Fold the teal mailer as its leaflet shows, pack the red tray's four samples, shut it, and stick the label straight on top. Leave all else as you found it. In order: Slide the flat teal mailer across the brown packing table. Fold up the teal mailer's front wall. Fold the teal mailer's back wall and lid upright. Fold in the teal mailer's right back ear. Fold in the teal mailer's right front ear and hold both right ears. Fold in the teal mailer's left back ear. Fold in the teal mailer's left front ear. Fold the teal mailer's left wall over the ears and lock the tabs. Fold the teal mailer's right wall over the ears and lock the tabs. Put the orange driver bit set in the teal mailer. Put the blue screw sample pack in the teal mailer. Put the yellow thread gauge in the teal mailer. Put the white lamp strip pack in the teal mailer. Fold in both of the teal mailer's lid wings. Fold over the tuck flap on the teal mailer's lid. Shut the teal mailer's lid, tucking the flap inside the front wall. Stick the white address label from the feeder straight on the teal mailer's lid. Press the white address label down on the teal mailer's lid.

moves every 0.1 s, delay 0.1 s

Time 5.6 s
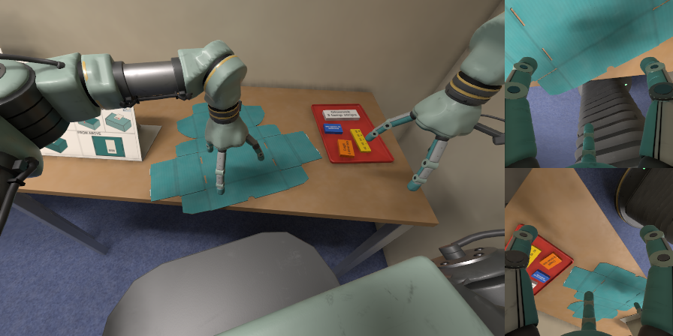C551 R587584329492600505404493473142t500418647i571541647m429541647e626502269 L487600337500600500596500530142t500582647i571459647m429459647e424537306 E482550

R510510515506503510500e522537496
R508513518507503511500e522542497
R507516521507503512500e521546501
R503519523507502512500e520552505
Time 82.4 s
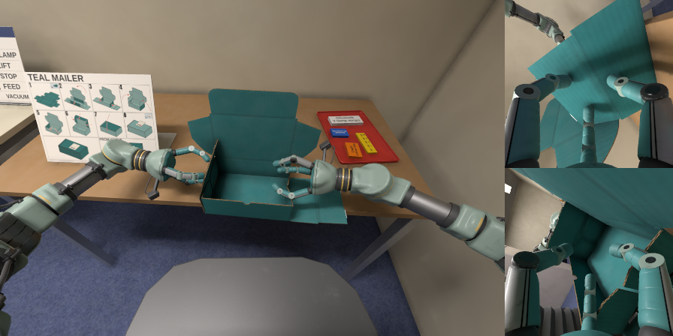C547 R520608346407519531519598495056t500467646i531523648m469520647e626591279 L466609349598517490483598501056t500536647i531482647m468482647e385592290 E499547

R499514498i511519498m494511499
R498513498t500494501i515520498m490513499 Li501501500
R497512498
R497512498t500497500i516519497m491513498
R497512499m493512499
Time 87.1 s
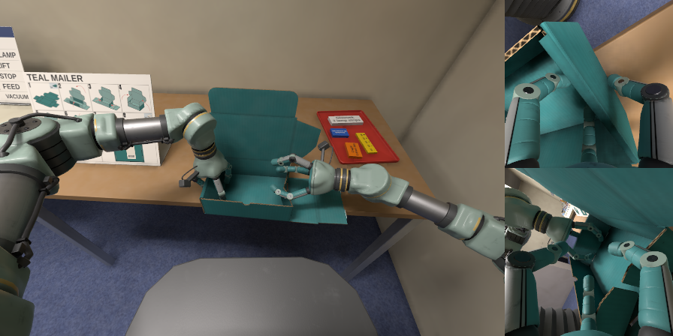C547 R519608346407519531518598494063t500460647i533520646m465520647e625591280 L475628348508600499401508511055t500537646i531483646m470483646e409559318 E499547

L495501501501500504500t500471488i469518481m531518481
L495500501500500503500t500472488i478514486m523515485
L495500501500500504500t500472488i487513491m514513491
L495500502500500504500t500472487i487513491m514513491
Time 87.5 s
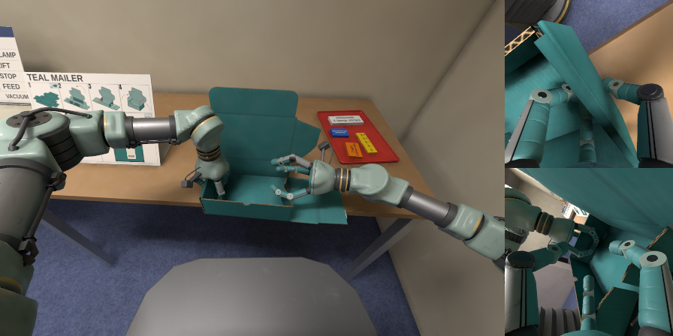C547 R519608346407519531518598494064t500460647i535520647m465520647e625591279 L473629349500600500401500510016t500528644i506492637m494492637e411557319 E499547

L495500502501500504500t500474488i486512492m514512491
L494500502501500504500t500474487i484512490m515512489
Ri506511499m497511499 L494500501501500504500t500475487m516512489
L496499501t500479490i484510490m517510489
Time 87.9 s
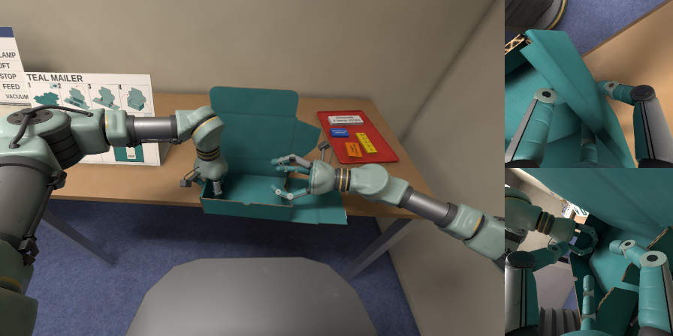C547 R519608346407519531518598494064t500460647i536520647m465520647e625591279 L471630349495600501401495510004t500517643i505497638m495497638e412556320 E499547

L497499501500500502500t500479489i482511488m518511487
Lt500477487i480513486m520513485
Rm497511499 Lt500476485i479514484m521514483
Lt500476485
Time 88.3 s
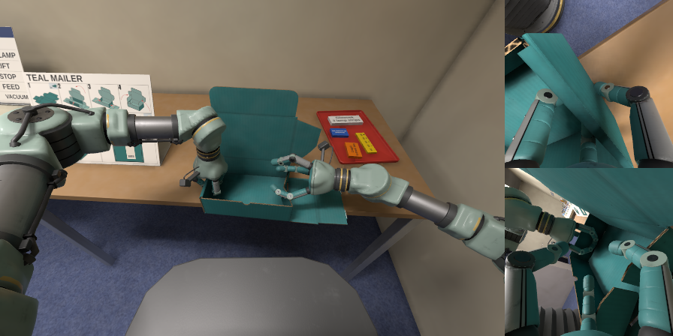C547 R519608346407519531518598494063t500460647i535520647m466520647e624591280 L471629349493600501401493511003t500516645i505496640m495495640e412555320 E499547

Lt500475485i479514483m522514482
hold
hold
L498501500t500487493i488508492m512508492
Ri506512500m496511500 Lt500501500i500501500m500501500
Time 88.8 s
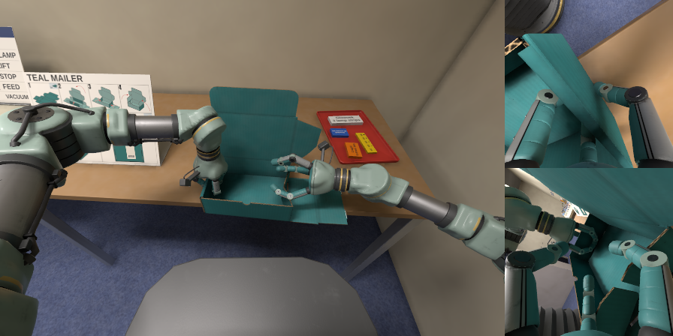C547 R519608346407519531518598494063t500460647i535520647m466519646e624591280 L471629349493600501401493511003t500515645i505495640m495495641e412555320 E499547

Lt500502500i501500500m499500500
Rm496512500 Lt500503500i502499500m498499500
hold
hold
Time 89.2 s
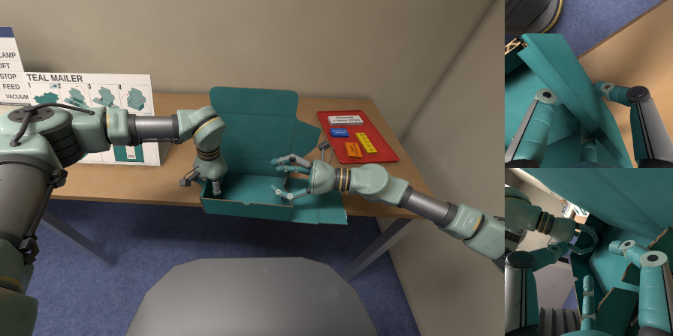C547 R519608346407519531518598494064t500460647i535520647m465520647e624591280 L470629349493600501401493511008t500518645i507494641m493494641e412555320 E499547

Rm497511499 L499499500t500502500i503499500m497499500
Ri505512500 L501497501500500501500
L502493501t500505500i509496502m490496502
L504489501500500502500t500506501i514495504m486495504
L504478501500500504500i512495504m486495504
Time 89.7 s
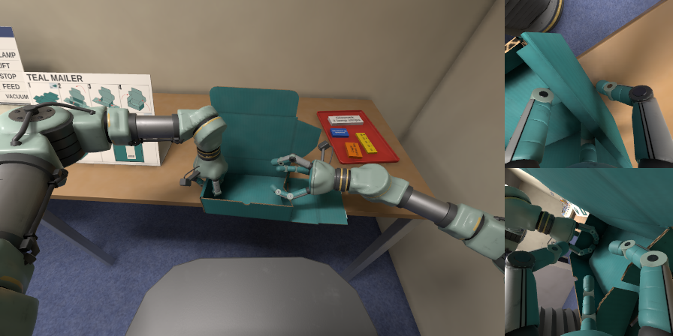C547 R519608346407519531518598494064t500460647i535520647m465520647e625591279 L471629350492600501401492510015t500521645i510492641m490492642e413555320 E499547

L503461501501501506500t500504501i508497504m492497503
L501450501501501507500m497498502
L496449500501501507500
Rm498511499 L492461500500500505500
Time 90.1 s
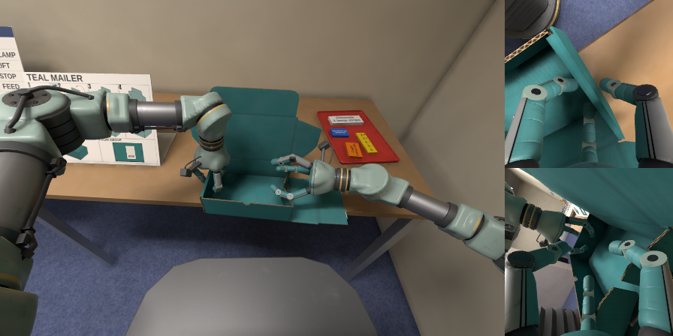C547 R519608346407519531518598494064t500460647i535520647m465520647e625591279 L471619350487599502401487511036t500526646i522487646m477487646e416546321 E499547

L488478500i501500500
L488494501
L491506501
L496511501
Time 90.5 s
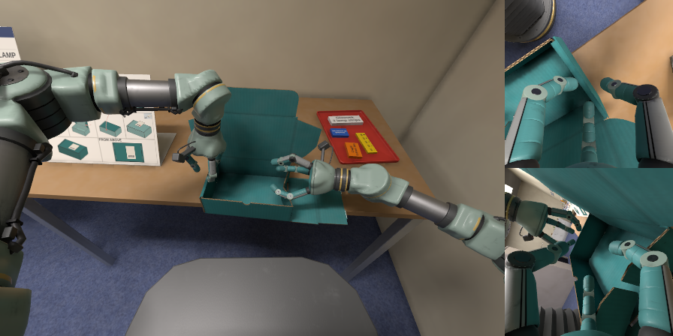C547 R519608346407519531518598494064t500460647i535520647m466520646e625591279 L468609350483598502402483511037t500527646i523487646m477486646e415539320 E499547

L499514500
L499514500i500499501m499500501
L498514500
Li499496502m499497502
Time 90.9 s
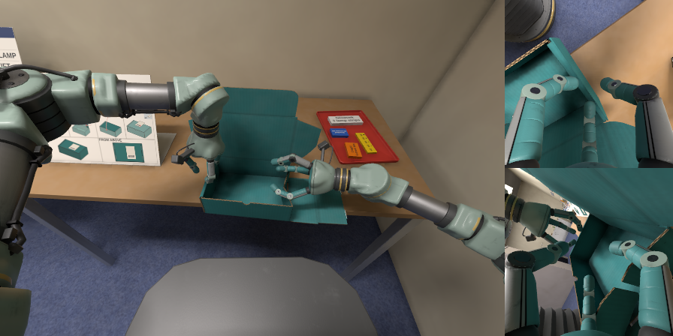C547 R519608346407519531518598495063t500460647i535520647m466520646e624592280 L468611351483599502402483511036t500527646i524489645m477489645e415540321 E499547

hold
Ri504511499 Li499494503m498496503
Rm496511499 Lm498495503
R498509497t500497500i507513499m493512499 Li499493503
R501498494m492513499 Lm498494503
R505487490501499501500t500496500i510514499m490514499 Li499492503m498493503
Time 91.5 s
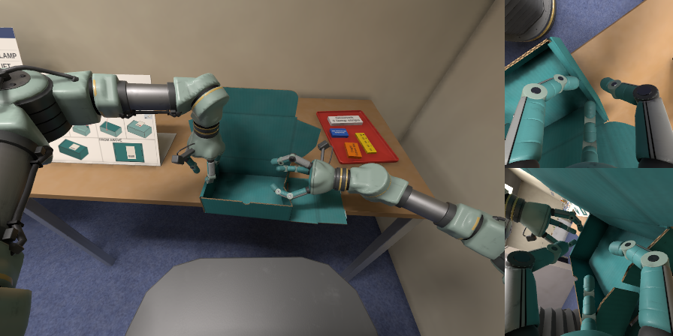C547 R519608346407519531518598494067t500459647i535522646m465521646e624591280 L468611351484599502402484511036t500527646i524490645m477489645e415541321 E499547

R513481489504497498500t500496500i511513499m490513499 Li499491503m497493503
R519478491508494495500t500495500i509510499m492509499e514480492 L496511499t500503500i501489503m494491503
R525479493511491491500t500495500i502497501m498496501 L496503499
R528483494513488488500t500494500i500493501m499493501 L498494499500501501500t500504500i503487503m491489503
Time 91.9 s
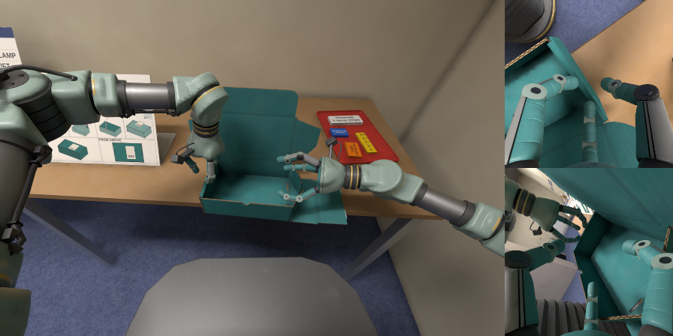C547 R524603343406521528522598500091t500454647i546535645m455535645e628587277 L468611351483599502402483511038t500528646i524488646m478488646e414540320 E499547

R530486494514488487500i498492501m501492501 L503493500500508500500t500503500i505487503m490489503
R531488493514487486500t500495500i500496500m499496500 L510494499499515499500t500503500i507489502m488491502
R531488491514487486500 L514495498499520498500t500504501i506499500m494498500
R530489490514487486500 L516496498498522497500t500504500i503505498m499504498
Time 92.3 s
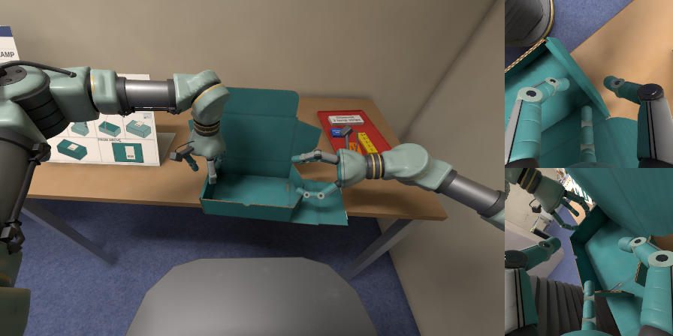C547 R535599339407533518536591521089t500448647i545527646m455526646e633578273 L470609350484599503404484524059t500533647i530475649m467477648e416538319 E499547

R529493490514488486500 L516497498498523496500t500505500i503505498m500504498
R527499489514488486500 L515498500498523496500i502503499
R527506489514488486500 L515499500498523496500
R526511488514487486500 L515499500498523497500i501501500
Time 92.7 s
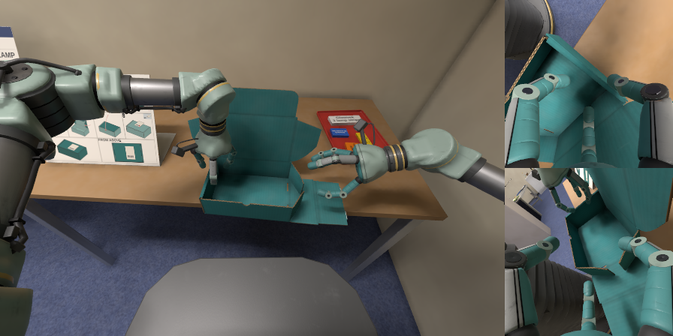C547 R545598336411545512545579541090t500447647i546527646m454526646e636572270 L475609350489599504413489548060t500538647i532480647m467481647e418538320 E499547

R526514489514487486500 L515499499498523497500
R525516488514487485500 L515499499498523497500
R524518488513488485500 L513501499497523496500
R522521487513488485500 L511503500497523496500
